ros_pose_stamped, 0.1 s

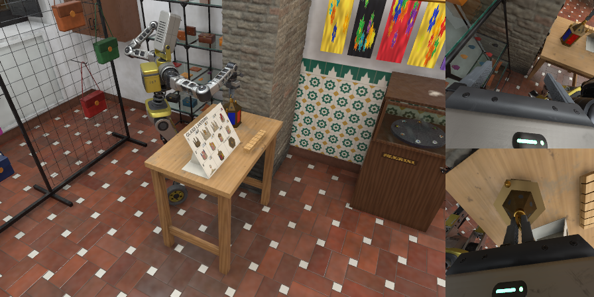R 422 -351 220, 0 0 -100, 48 -88 0, 8. L 205 335 406, 66 -41 -63, -58 -81 -9, 110. Base. Camera -317 -2187 1223, 28 76 -59, 94 -35 -1
right_pose: {position: {x: 0.4215, y: -0.3506, z: 0.2205}, orientation: {x: 0.969, y: 0.249, z: -0.001, w: 0.000}}
right_gripper: {position: 0.0082}
left_pose: {position: {x: 0.2047, y: 0.3346, z: 0.4060}, orientation: {x: 0.854, y: -0.294, z: 0.419, w: 0.094}}
left_gripper: {position: 0.1100}
base: {forward: 0.0000, left: 0.0000, turn_left: 0.000}

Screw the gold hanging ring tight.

right_pose: {position: {x: 0.4216, y: -0.3506, z: 0.2207}, orientation: {x: 0.971, y: 0.239, z: -0.001, w: 0.000}}
right_gripper: {position: 0.0205}
left_pose: {position: {x: 0.2047, y: 0.3347, z: 0.4059}, orientation: {x: 0.854, y: -0.294, z: 0.419, w: 0.094}}
